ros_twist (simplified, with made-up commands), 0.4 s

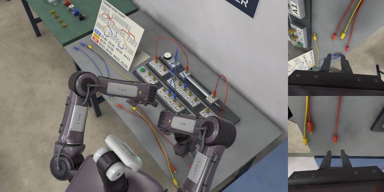R 392 -169 75, -19 -47 -86, 94 -35 -2, 26. L 573 224 118, 32 49 -81, -95 20 -25, 26. Base. Camera -191 -251 1333, 52 28 -80, 43 -90 -4

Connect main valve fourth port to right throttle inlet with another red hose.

right_twist: {linear: {x: 0.000, y: 0.001, z: -0.025}, angular: {x: -0.30, y: 0.09, z: -0.02}}
right_gripper: {position: 0.026}
left_twist: {linear: {x: 0.081, y: 0.012, z: -0.082}, angular: {x: 0.42, y: 0.25, z: -0.42}}
left_gripper: {position: 0.027}
cmd_vel: {linear: {x: 0.000, y: 0.000}, angular: {z: 0.000}}
